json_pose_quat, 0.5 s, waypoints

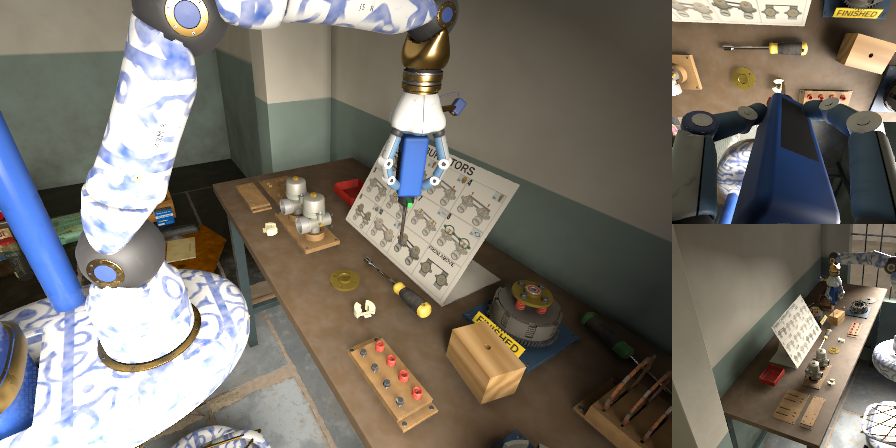R 515 -94 1148, 0 0 -100, -50 -86 0, 40, tips 0 -26 144, 26 14 145, -25 14 145. Base. Camera 101 -526 1410, 45 73 -52, 86 -51 2
{"arm": {"position": [0.515, -0.094, 1.148], "rotation": [0.001, 0.965, -0.261, 0.000], "gripper": 0.040, "thumb": [0.000, -0.026, 0.144], "index": [0.026, 0.014, 0.145], "middle": [-0.025, 0.014, 0.145]}, "base": [0.000, 0.000, 0.000]}

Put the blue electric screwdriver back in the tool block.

{"arm": {"position": [0.515, -0.093, 1.148], "rotation": [0.002, 0.965, -0.261, 0.000], "gripper": 0.025, "thumb": [0.000, 0.002, 0.129], "index": [-0.012, -0.007, 0.119], "middle": [0.013, -0.007, 0.118]}, "base": [-0.002, -0.021, 0.000]}
